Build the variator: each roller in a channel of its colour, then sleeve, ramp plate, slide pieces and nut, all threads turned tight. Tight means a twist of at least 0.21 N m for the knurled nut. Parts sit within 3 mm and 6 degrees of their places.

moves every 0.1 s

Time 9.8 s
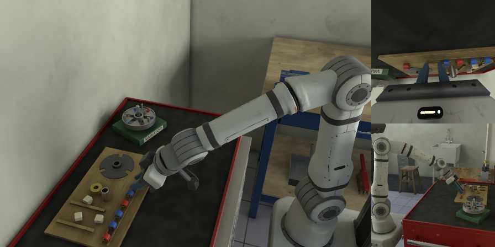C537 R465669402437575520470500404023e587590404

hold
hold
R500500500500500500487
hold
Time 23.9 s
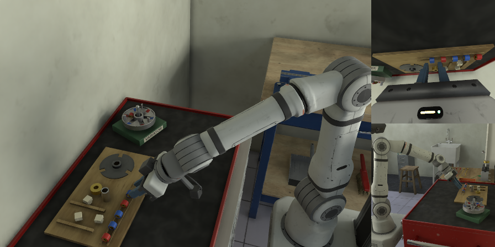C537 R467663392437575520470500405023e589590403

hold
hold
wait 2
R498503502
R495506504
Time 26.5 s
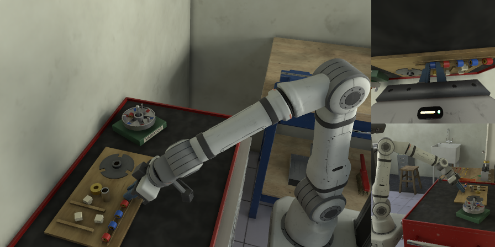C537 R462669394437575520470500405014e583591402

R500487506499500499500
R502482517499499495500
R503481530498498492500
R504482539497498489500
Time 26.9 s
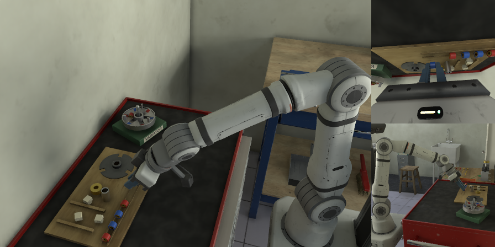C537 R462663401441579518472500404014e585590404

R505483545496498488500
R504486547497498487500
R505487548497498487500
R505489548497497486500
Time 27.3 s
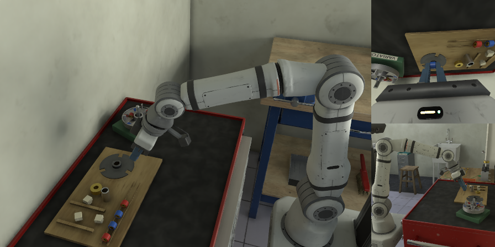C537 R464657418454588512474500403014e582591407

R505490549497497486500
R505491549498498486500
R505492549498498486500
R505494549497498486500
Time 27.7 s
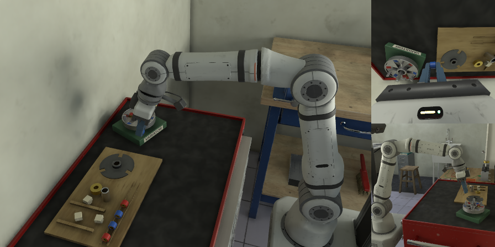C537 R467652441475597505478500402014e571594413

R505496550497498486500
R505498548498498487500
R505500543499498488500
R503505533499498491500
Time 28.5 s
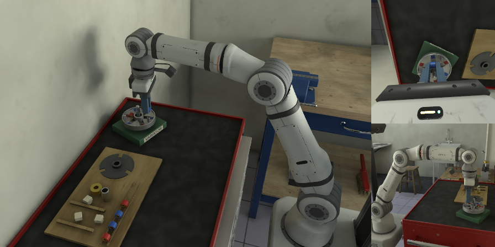C537 R470654467500600500483500401014e553603428

hold
R499500500
hold
hold
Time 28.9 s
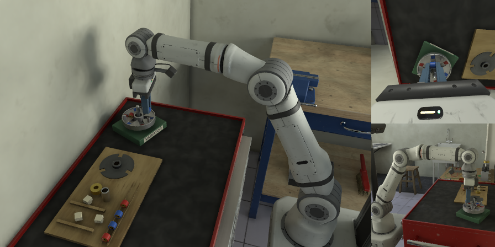C537 R470654467500600500483500401014e553603428

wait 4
R501504500
R501508500
R500510500
R500509499
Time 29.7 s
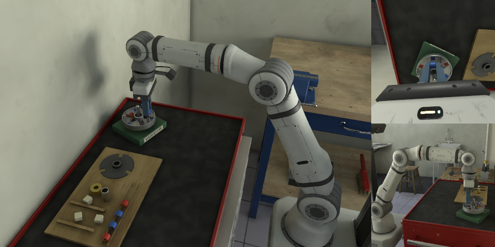C537 R470657467500600500483500401014e554603427

R500509499
R500508500
R500505500
R500502500
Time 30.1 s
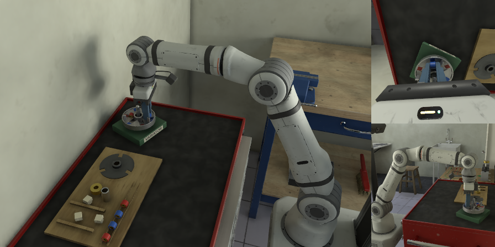C537 R470660467500600500483500401014e554603427

hold
hold
R500500500500500500510
hold
R501494500
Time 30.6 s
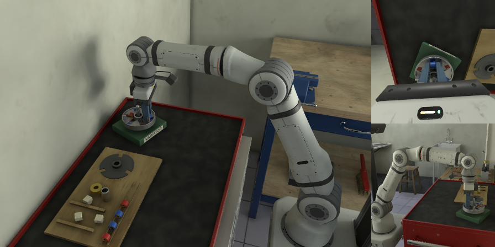C537 R470660467500600500483500401019e554603427

R500483499
R499471489500500502500
R499466477501501505492
R499470463502501509500
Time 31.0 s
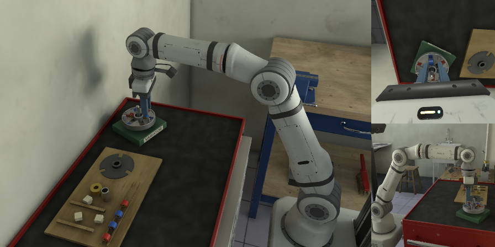C537 R470651464497600501483500402024e556602425

R498483455502502511500
R497493450502502512500
R497498448502502513508
R497501449502503513500
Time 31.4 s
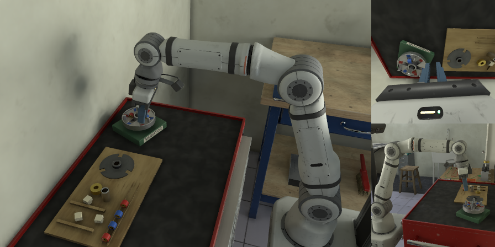C537 R468646446482598504480501402015e569595415

R498504449502503513500
R497507449502502513500
R498508449502502513500
R497509450503502512500
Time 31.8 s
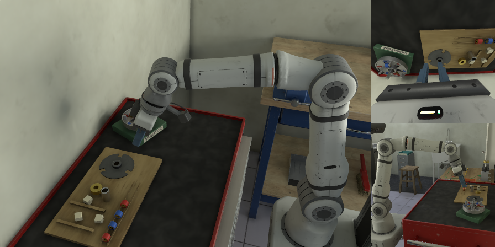C537 R467649422462592510476500403023e581591407

R497510450503502512500
R497512450503502512500
R498513451502502512500
R497516453502502511500
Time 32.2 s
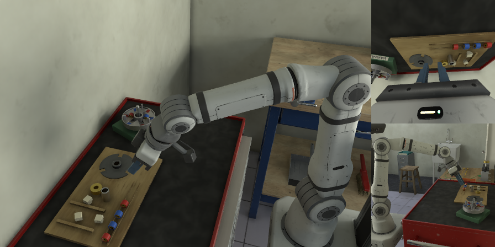C537 R466654401447584515473500404023e587590404

R497518457502502511500
R498518464502502509500
R499517475502501506500
R499513486501500503500
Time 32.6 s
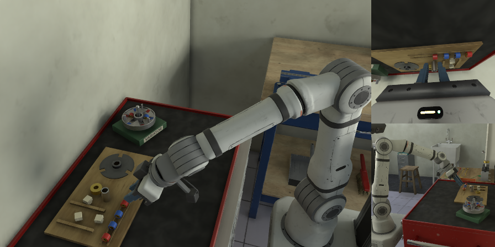C537 R464662386437575520470500405023e586590401

R499507495500500502500
R500502499
hold
R500500500
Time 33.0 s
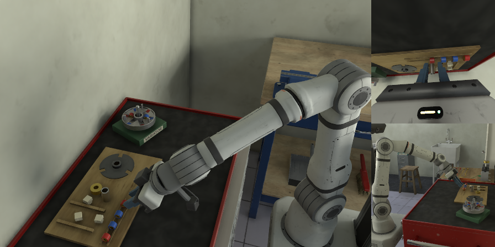C537 R464664384436574520470500405023e585591401

hold
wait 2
R498503502
R495506503
R492509504
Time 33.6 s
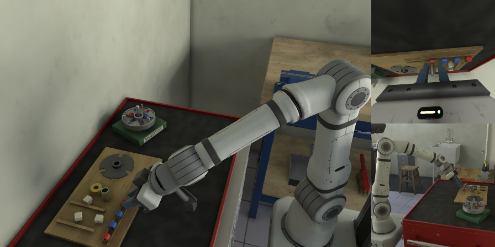C537 R463665385436574520470500405023e584591400

R491510504
R491510504
R492508503500500500486
R495504501
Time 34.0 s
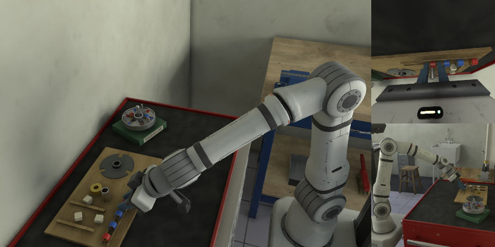C537 R459669386436574520470500405017e580592400

R498502500
R500501500
hold
hold
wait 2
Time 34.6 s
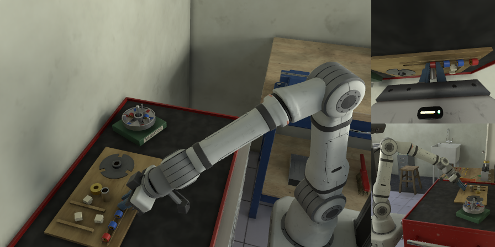C537 R459669386436574520470500405014e579592400

R500494502500500499500
R501487505500500498500
R502479516499499496500
R502475528498497494500
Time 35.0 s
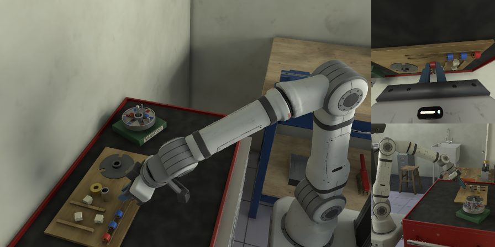C537 R460663391439577518471500404014e581591401

R503474538497495492500
R503476542498493490500
R503479544498490490500
R503481545498488489500
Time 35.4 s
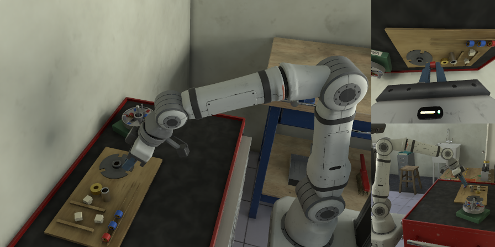C537 R461653409449585508483499401014e583591405

R504482546499487489500
R504484546500485489500
R504485547501483489500
R504486548501481489500
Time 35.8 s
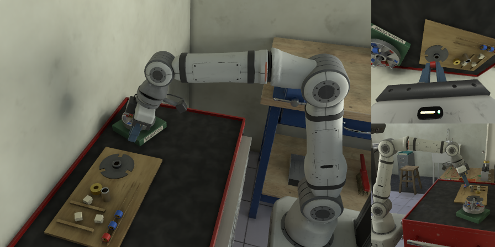C537 R463646428462593498506500400014e577592410

R504488549502480488500
R504490549503478488500
R504493550504476488500
R504495551505475489500
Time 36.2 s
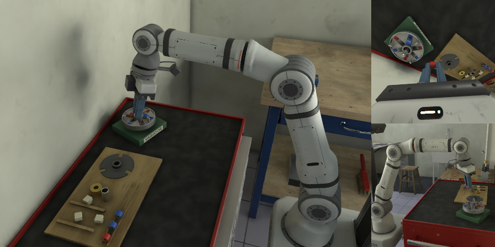C537 R465643447478597492534500406014e564597419

R504500552506473489500
R504505551507472489500
R503514546507474491500
R503522538506478493500
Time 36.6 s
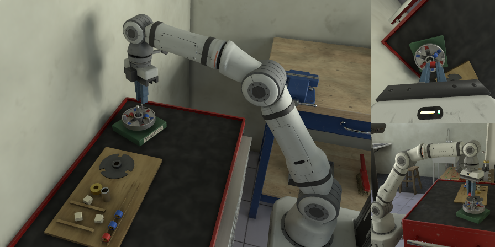C537 R466645468496600496567500426014e550606430

R503524523505485496500
R501522511503493498500
R501513503
R500506501500499500500
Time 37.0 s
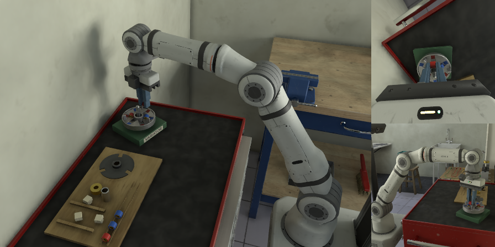C537 R467654474500600500577500436014e549607432

hold
hold
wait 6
R501504500
R501508499
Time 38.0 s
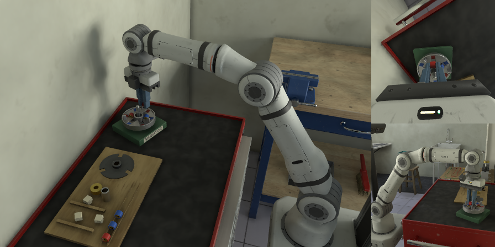C537 R467654474500600500577500436014e549607432

R501510499500501500500
R500509500
R500509500
R500508500
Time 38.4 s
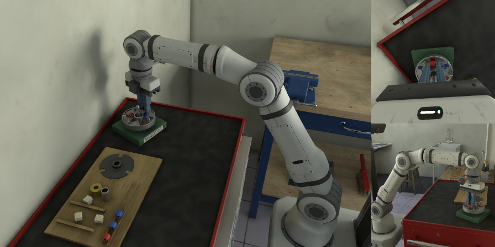C537 R467659474500600500577500436014e549607432

R500505500
R501502500
hold
hold
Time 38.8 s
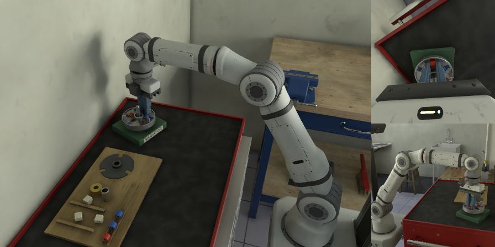C537 R467660474500600500577500436014e549607432

hold
R500500500500500500510
hold
R500494500
R499483500
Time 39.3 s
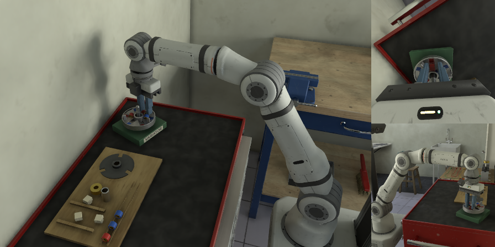C537 R468659474501600499577499436023e549607432

R497469496501497500500
R497457486504491500493
R498460472506483498500
R498472459508476496500
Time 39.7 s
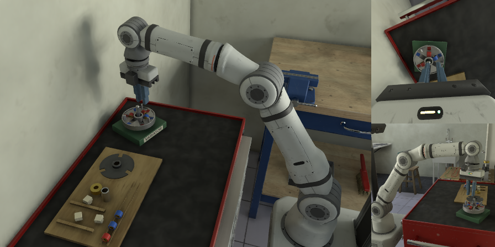C537 R467644466502600506587501450016e548606428

R498483451510472495507
R498491447511470496500
R498497446511469497500
R497501447511469499500
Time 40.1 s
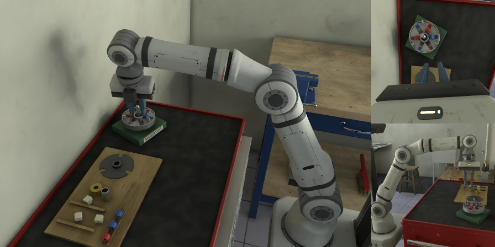C537 R466641444502597523600500492023e553601415

R497505447511470500500
R497507447511470501500
R497509446511469503500
R497510446511469504500
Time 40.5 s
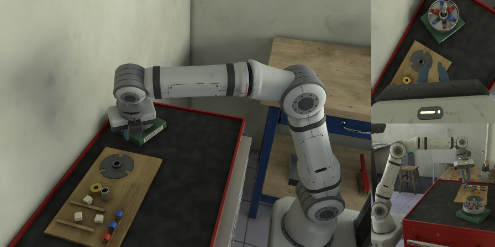C537 R464644424489593535595500531023e563596405

R498512446510469505500
R497514447509469506500
R498516447508469508500
R498518446507469509500
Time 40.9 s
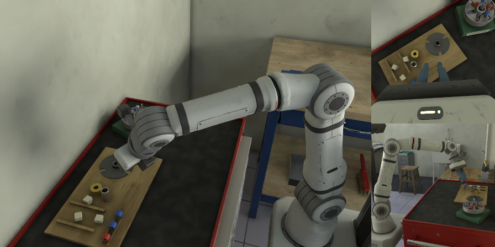C537 R463651398460584537568500574023e574593400

R498521447506470509500
R497524450505471509500
R498524459503476508500
R499521472502483505500
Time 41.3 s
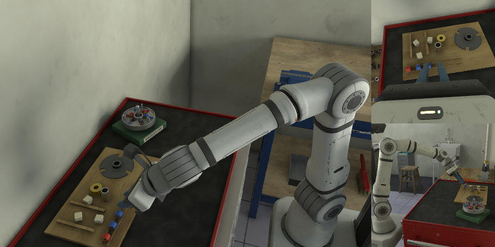C537 R462659380440576525538500593023e581591398

R499516485500491503500
R499509494
R499503499500499501500
hold
